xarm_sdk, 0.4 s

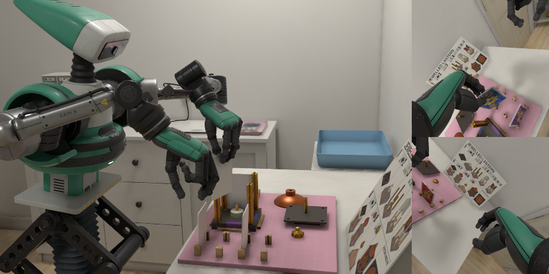R 441 -345 263, 0 0 -100, 97 26 0, 24, tips 15 27 124, 23 66 125, 6 66 125, -10 40 66, -22 39 60. L 443 -78 255, 2 0 -100, -88 47 -2, 0, tips 15 -39 124, 24 -53 125, 6 -52 126, -10 -42 57, -22 -41 51. Base. Camera 700 -1192 585, -25 94 -24, 97 25 -4
right.set_servo_cartesian([440.9, -345.4, 263.4, -179.8, -0.2, 105.0])
right.set_gripper_position(210)
right.move_thumb(15.1, 27.3, 124.3)
right.move_index(23.4, 66.1, 124.9)
right.move_middle(6.0, 65.9, 125.4)
right.move_ring(-10.0, 39.8, 66.5)
right.move_little(-21.5, 39.4, 60.0)
left.set_servo_cartesian([442.8, -78.4, 255.4, -179.1, 0.4, -118.2])
left.set_gripper_position(0)
left.move_thumb(15.3, -38.7, 124.4)
left.move_index(23.7, -53.5, 125.0)
left.move_middle(6.4, -52.2, 125.5)
left.move_ring(-10.5, -42.1, 56.9)
left.move_little(-21.6, -40.8, 51.4)
base.move(0.0, 0.0, 0.0)

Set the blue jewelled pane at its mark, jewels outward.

right.set_servo_cartesian([440.8, -345.2, 263.6, -179.8, -0.2, 105.0])
right.set_gripper_position(215)
right.move_thumb(15.1, 27.4, 124.3)
right.move_index(23.9, 66.6, 124.7)
right.move_middle(6.0, 66.1, 125.5)
right.move_ring(-10.0, 39.8, 66.6)
right.move_little(-21.3, 39.4, 60.1)
left.set_servo_cartesian([447.1, -60.3, 272.1, -178.6, 0.5, -142.5])
left.move_thumb(15.3, -45.9, 122.1)
left.move_index(22.5, -50.0, 123.7)
left.move_middle(6.1, -48.0, 123.5)
left.move_ring(-10.7, -42.3, 56.9)
left.move_little(-21.2, -40.9, 51.2)
base.move(-0.2, 0.0, 0.0)
